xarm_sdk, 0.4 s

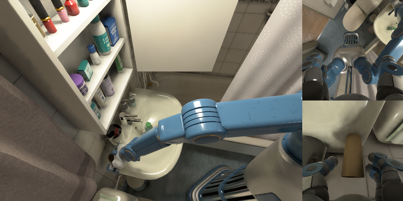R 587 -536 975, 46 -36 -81, 64 77 3, 60, tips 0 -42 116, 15 41 117, -15 40 117. L 307 -46 1602, 0 0 -100, 0 -100 0, 115, tips 0 72 116, 15 -71 117, -15 -71 117. Camera 513 -250 1731, -28 -52 -81, -85 53 -5
right.set_servo_cartesian([586.6, -536.4, 975.0, 178.2, 35.5, 139.0])
right.set_gripper_position(445)
right.move_thumb(0.0, -42.0, 115.7)
right.move_index(15.3, 40.8, 117.0)
right.move_middle(-15.0, 40.3, 117.4)
left.set_servo_cartesian([307.5, -45.8, 1602.2, -180.0, 0.0, 0.0])
left.set_gripper_position(850)
left.move_thumb(0.0, 72.0, 115.6)
left.move_index(15.2, -70.7, 117.3)
left.move_middle(-15.2, -70.7, 117.3)

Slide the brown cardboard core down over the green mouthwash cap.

right.set_servo_cartesian([586.5, -536.3, 975.3, 178.2, 35.5, 139.0])
right.set_gripper_position(290)
right.move_thumb(0.0, -32.8, 115.8)
right.move_index(15.3, 32.9, 117.2)
right.move_middle(-15.0, 31.3, 117.5)
left.set_servo_cartesian([306.9, -45.6, 1602.4, -180.0, 0.0, 0.0])
